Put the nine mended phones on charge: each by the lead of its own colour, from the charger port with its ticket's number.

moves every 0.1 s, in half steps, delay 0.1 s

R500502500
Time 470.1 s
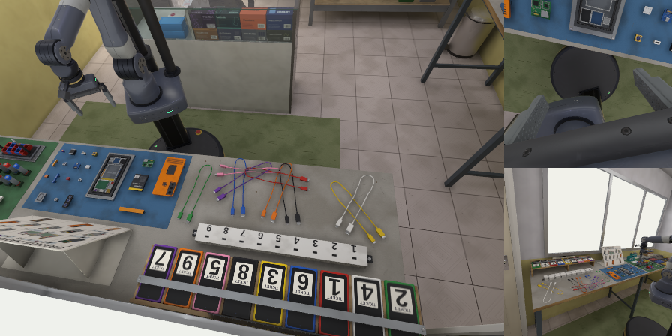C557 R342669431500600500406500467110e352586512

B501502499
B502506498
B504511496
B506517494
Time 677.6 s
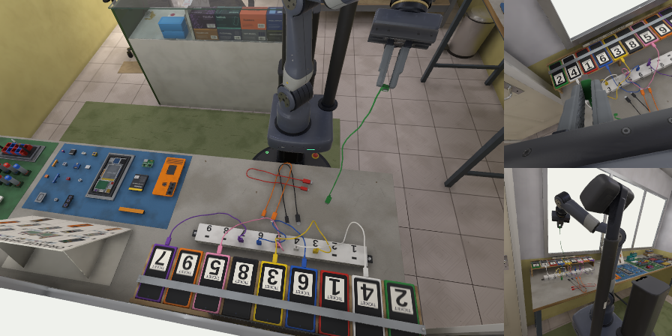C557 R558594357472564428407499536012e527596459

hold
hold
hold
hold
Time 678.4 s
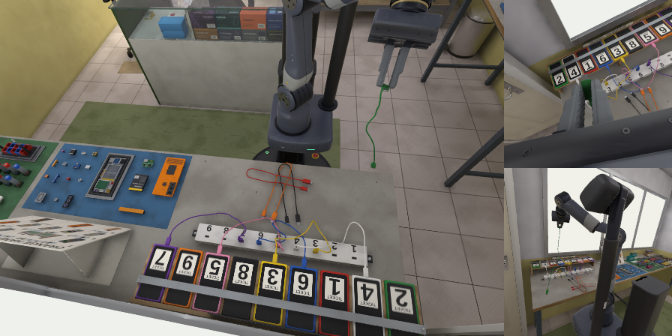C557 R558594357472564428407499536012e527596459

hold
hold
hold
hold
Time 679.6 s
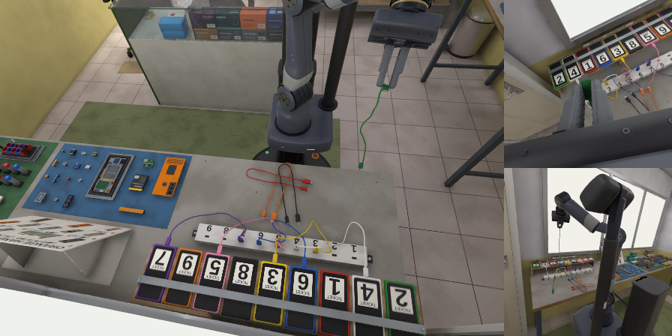C557 R558594357472564428407499536012e527596459

hold
hold
hold
hold
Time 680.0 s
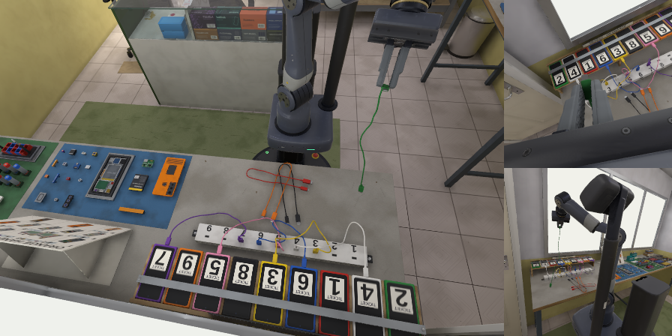C557 R558594357472564428407499536012e527596459

hold
hold
hold
hold
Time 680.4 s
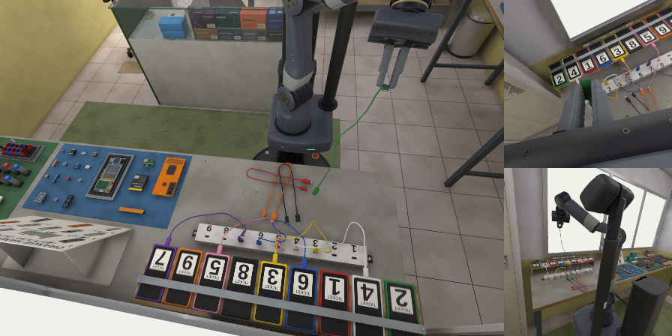C557 R558594357472564428407499536012e527596459

hold
hold
hold
hold
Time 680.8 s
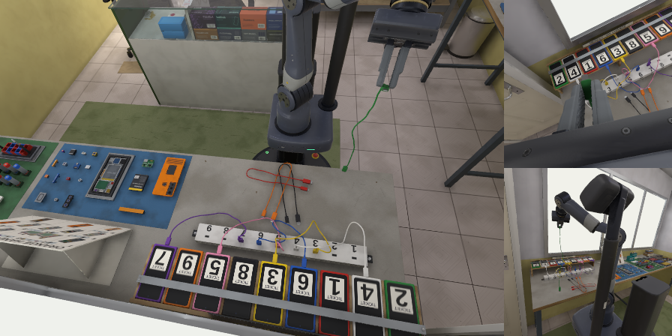C557 R558594357472564428407499536012e527596459

hold
hold
hold
hold
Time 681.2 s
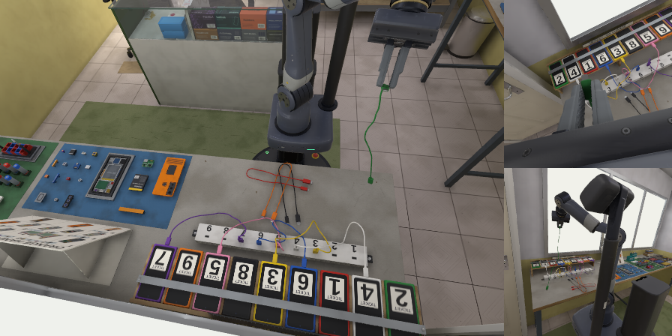C557 R558594357472564428407499536012e527596459

hold
hold
hold
hold
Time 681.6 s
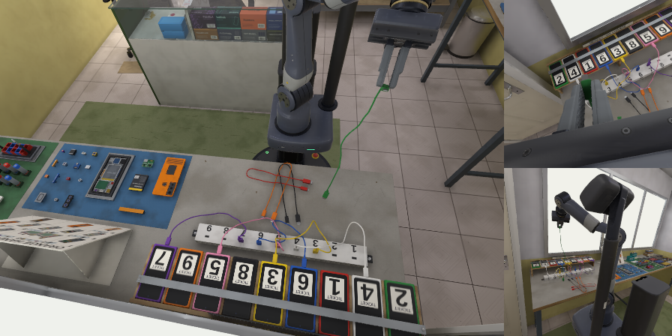C557 R558594357472564428407499536012e527596459

hold
hold
hold
hold
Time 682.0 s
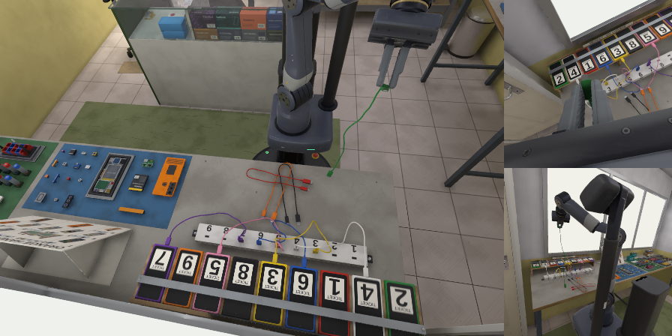C557 R558594357472564428407499536012e527596459

hold
hold
hold
hold
